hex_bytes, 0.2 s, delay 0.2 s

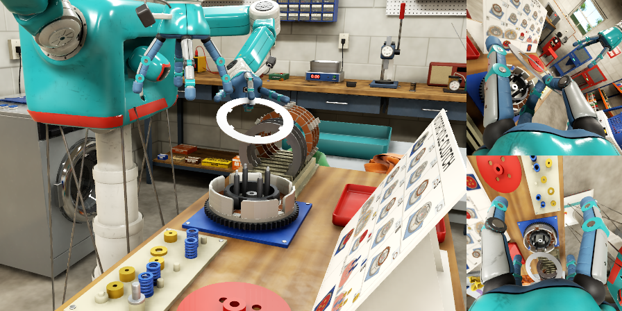R -78 92 719, -1 100 0, -24 -1 97, 126, tips 0 -73 123, 72 0 123, 0 72 123, -72 0 123. L 42 154 991, 11 15 -98, 3 -99 -15, 0, tips 0 5 122, 80 0 120, 0 -4 122, -75 0 121. Base. Camera 1242, 0 28 96, 100 -2 0

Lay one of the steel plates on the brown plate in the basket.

8008008008008008000008008008008008008008008008008008008006E668E8A577AA8B7E8FFF800800800800800800800800800800800800800800800
